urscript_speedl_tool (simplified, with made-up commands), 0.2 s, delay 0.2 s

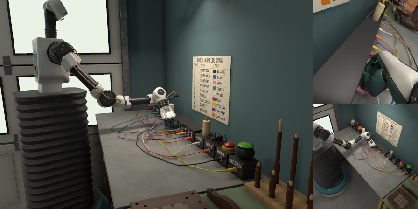R 96 403 1326, 22 97 10, 29 4 -96, 3, tips 15 33 106, 19 57 106, 7 44 64, -10 42 57, -22 41 52. Base. Camera 419, 0 19 98, 100 2 0

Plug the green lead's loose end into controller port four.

speedl(in_tool([-0.054, -0.002, -0.064, 0.00, 0.00, 0.00]), a=5)
rq_move(211)
set_thumb([0.001, 0.009, -0.002])
set_index([0.003, 0.005, 0.002])
set_middle([0.000, -0.003, 0.014])
set_ring([0.000, -0.002, 0.006])
set_little([-0.004, 0.005, 0.004])
set_base([0.000, 0.000, 0.00])
